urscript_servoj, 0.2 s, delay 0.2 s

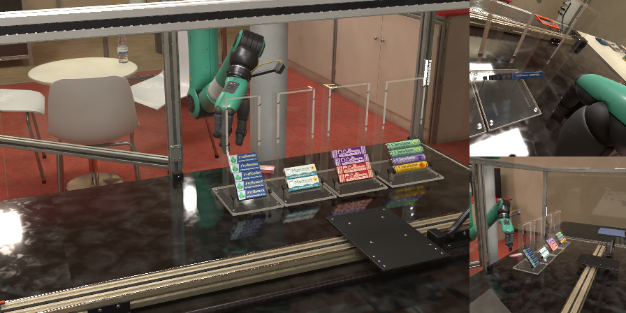R joints -97 -7 142 -34 -108 40, 132 377 998, 2 3 -100, 77 63 3, 29, tips 21 24 153, 22 91 154, 8 54 93. Camera 661 1858 1582, -32 -87 -37, -94 34 -1
servoj([-1.6983, -0.1260, 2.4754, -0.5855, -1.8815, 0.6990])
rq_move(193)
set_thumb([0.021, 0.024, 0.153])
set_index([0.022, 0.091, 0.154])
set_middle([0.008, 0.054, 0.093])

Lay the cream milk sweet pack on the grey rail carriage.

servoj([-1.8930, -0.1848, 2.4416, -0.5622, -1.8329, 0.6594])
rq_move(188)
set_thumb([0.022, 0.022, 0.153])
set_index([0.021, 0.094, 0.154])
